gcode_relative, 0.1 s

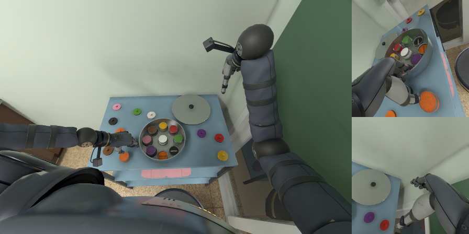R 573 -53 372, 0 0 -100, 100 0 0, 96, tips 15 -12 123, 21 106 124, 4 106 125, -13 107 122, -28 104 102. L 294 309 81, 0 0 -100, -64 77 0, 38, tips 15 -10 124, 15 -83 126, 6 -43 74, -10 -40 65, -22 -39 60. Base. Camera 119 20 719, 55 15 -82, 27 -96 0

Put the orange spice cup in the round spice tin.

T2 G91 G1 X-4.1 Y4.0 Z-1.8 A0.0 B-0.2 C-0.4 S37.5
